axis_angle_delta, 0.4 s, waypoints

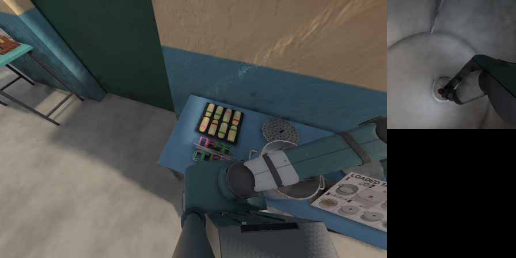R 138 -342 34, -8 45 -89, 16 -88 -45, 0, tips 15 38 124, 18 50 125, 6 46 63. Base. Head -2 61. Camera 5 170 895, 48 -2 -88, -4 -100 0

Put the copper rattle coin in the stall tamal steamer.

position: 0.0 0.0 -0.4; rotation: -0.99 0.10 -0.05 0.2; thumb: 0.3 1.3 -0.4; index: 0.1 -0.6 -0.3; middle: 0.0 0.0 0.0
base: 0.0 0.0 0.0
